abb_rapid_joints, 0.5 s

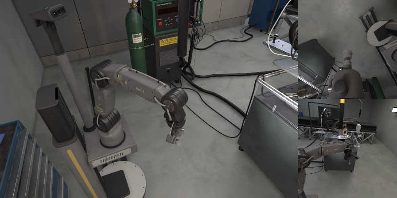R joints 53 8 -6 87 -4 76 -123, 289 -399 399, 0 -17 -99, -90 42 -8, 40. Torso joints 398. Camera 56 -799 1015, 24 73 -64, 93 -37 -7
MoveAbsJ [52.5,7.8,-6.2,87.4,-4.1,76.3,-122.6], vmax, fine, tool0;
g_MoveTo 40.0;
Set_torso [398.0];

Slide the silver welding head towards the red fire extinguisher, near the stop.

MoveAbsJ [47.9,-1.0,-3.7,96.0,-11.2,71.2,-113.4], vmax, fine, tool0;
